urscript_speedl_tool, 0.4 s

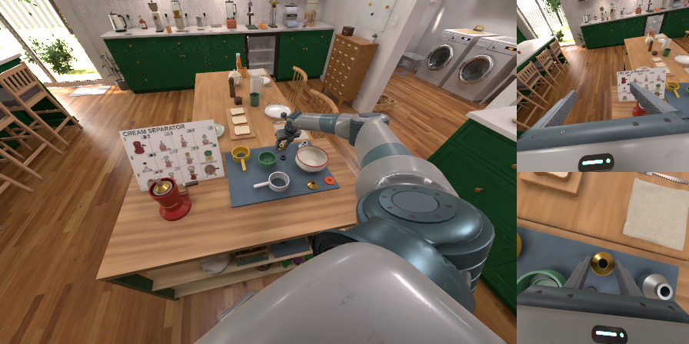R 143 681 822, -12 91 39, 95 0 31, 56. L -559 106 143, -31 47 83, 94 3 34, 128. Base. Head -36 48. Camera 722, 0 75 67, 100 0 0

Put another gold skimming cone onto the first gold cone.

speedl(in_tool([0.030, -0.134, -0.180, 0.07, 0.01, -0.15]), a=5) # right
rq_move(163) # right
speedl(in_tool([0.000, 0.001, 0.000, 0.00, 0.00, 0.00]), a=5) # left
rq_move(0) # left
set_base([0.000, 0.000, 0.000])
set_head([0.00, 0.00])
